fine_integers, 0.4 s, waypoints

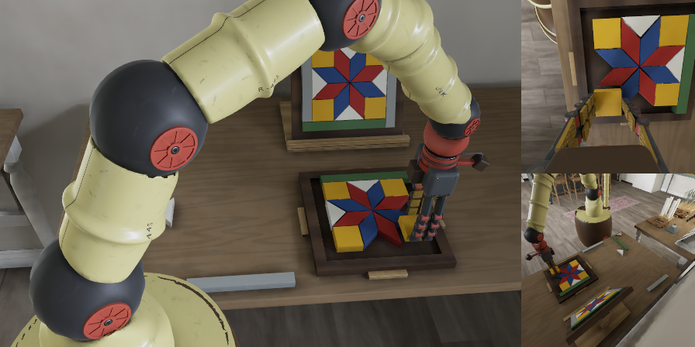R 337 -558 73, 1 0 -100, 100 0 1, 54. Base. Camera -317 -177 870, 72 -6 -70, -8 -100 0
33700,-55750,7334,22242,22149,81,5448,0,0,0

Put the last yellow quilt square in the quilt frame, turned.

33906,-55715,6565,22313,22218,77,4798,5,-7,0
